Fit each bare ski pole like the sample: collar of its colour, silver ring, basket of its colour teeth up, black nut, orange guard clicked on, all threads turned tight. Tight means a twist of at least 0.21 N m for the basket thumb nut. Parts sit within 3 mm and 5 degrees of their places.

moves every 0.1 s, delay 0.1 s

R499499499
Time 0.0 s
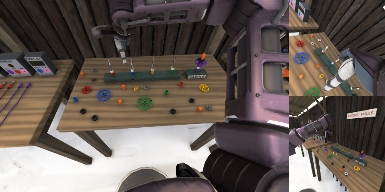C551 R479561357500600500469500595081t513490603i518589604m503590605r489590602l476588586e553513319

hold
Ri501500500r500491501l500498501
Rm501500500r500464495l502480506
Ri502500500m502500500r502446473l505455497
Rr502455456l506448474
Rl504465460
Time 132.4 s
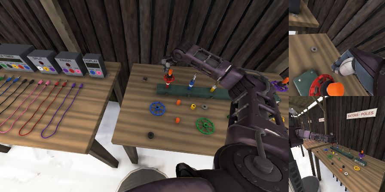C551 R532603384500600500477500597000t512534604i519540605m505542605r492535550l482534546e581565311

B496491485
B496491485
B495491484
B495490484
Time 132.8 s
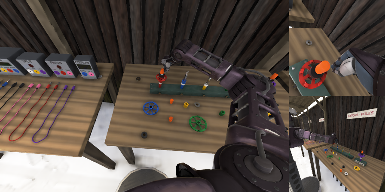C551 R532604384500600500477500597000t512534604i519540605m505542604r492535550l482534546e581564311

B495490483
B495490484
B495490484
B495490484
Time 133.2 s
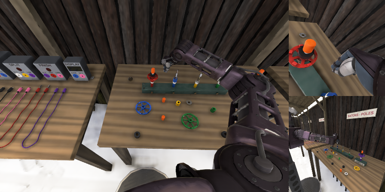C551 R532604384500600500477500597000t512534604i519540605m505542604r492535550l482534546e581564311

Ri501501500 B495491484
B496491485
B496492487
B496492487
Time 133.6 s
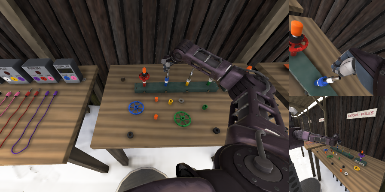C551 R532603384500600500477500597000t512535604i520540605m505542605r492535550l482534546e581564311

B496493488
B497493489
R499499499i500501500 B497494491
B498495492
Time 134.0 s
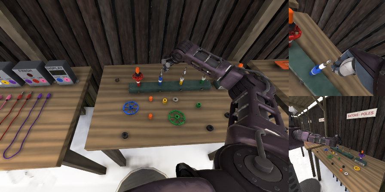C551 R532603384500600500477500597000t512534604i520540605m505542605r492535550l482534546e582564311

B498496493
B499497495
B499498496
hold
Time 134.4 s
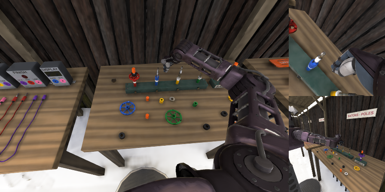C551 R532603384500600500477500597000t512534604i520540605m505542605r492535550l482534546e582564311

hold
B499499499
B499498497
B499497496
